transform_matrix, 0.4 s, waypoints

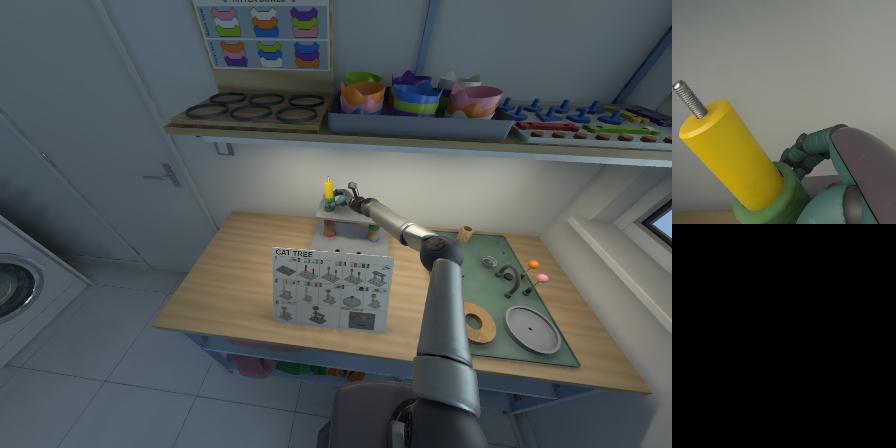R 831 282 235, 9 88 -46, 100 -10 0, 55, tips 15 11 125, 24 81 125, 7 81 126, -10 43 56, -22 42 51. Base. Camera 26 163 861, 72 8 -69, 11 -99 0
matrix: 0.042 0.995 0.089 0.831 0.462 -0.098 0.882 0.282 0.886 0.004 -0.464 0.235; gripper: 0.055; thumb: 0.015 0.011 0.125; index: 0.024 0.081 0.125; middle: 0.007 0.081 0.126; ring: -0.010 0.043 0.056; little: -0.022 0.042 0.051
base: 0.000 0.000 0.000

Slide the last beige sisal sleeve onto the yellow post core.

matrix: 0.042 0.995 0.089 0.831 0.462 -0.099 0.882 0.282 0.886 0.004 -0.463 0.235; gripper: 0.066; thumb: 0.015 0.006 0.125; index: 0.024 0.087 0.125; middle: 0.007 0.087 0.126; ring: -0.010 0.040 0.064; little: -0.022 0.039 0.057
